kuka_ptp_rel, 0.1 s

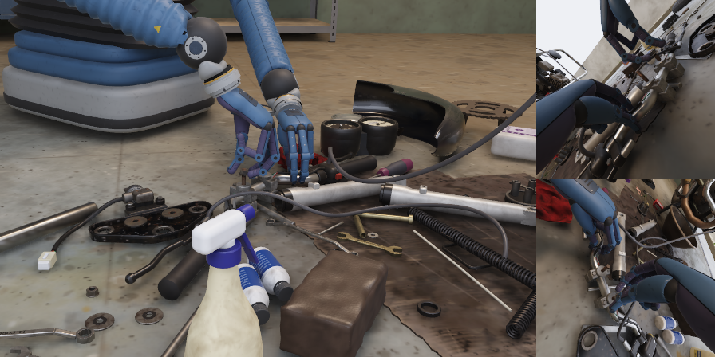R joints 52 43 -59 75 54 -36 -2, 746 -359 90, -13 -6 -99, 87 48 -14, 22, tips 15 23 144, 24 60 142, 6 60 142, -9 32 70. L joints 49 -3 -55 44 -5 -1 27, 778 -217 34, 33 -30 -90, -66 60 -44, 19, tips 14 -25 144, 23 -59 142, 6 -58 143, -9 -35 58. Torso joints 74. Camera 1291 -1135 442, -50 79 -37, 84 54 3

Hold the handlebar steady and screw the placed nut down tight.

R: PTP_REL {A1 1.07, A2 -0.17, A3 -0.91, A4 -1.46, A5 7.52, A6 -1.15, A7 -12.18}
R: GRIP(21.9)
L: PTP_REL {A1 -0.01, A2 -0.05, A3 0.05, A4 -0.03, A5 -0.03, A6 0.00, A7 -0.03}
L: GRIP(3.8)
